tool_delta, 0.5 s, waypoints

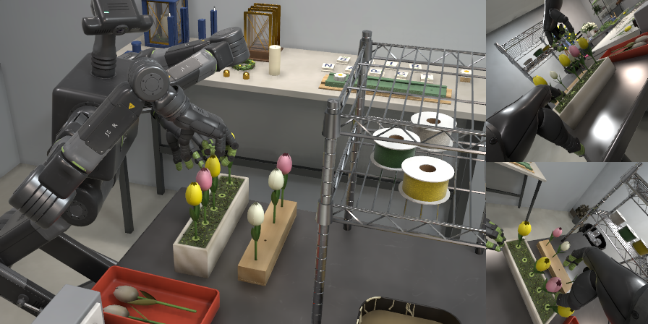R -73 615 1102, 2 100 0, 97 -2 24, 56, tips 15 11 124, 24 82 125, 6 82 125, -10 40 66, -22 39 60. L -127 747 1318, 30 89 -34, -59 45 67, 96, tips 15 12 123, 21 -106 124, 4 -107 125, -13 -107 122, -28 -104 102. Camera 840, 0 49 87, 100 0 0

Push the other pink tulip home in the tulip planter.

R510566491500500500501t500500500i500500500m500500500r500500500l500500500 L500500500t500500500i500499500m500500500
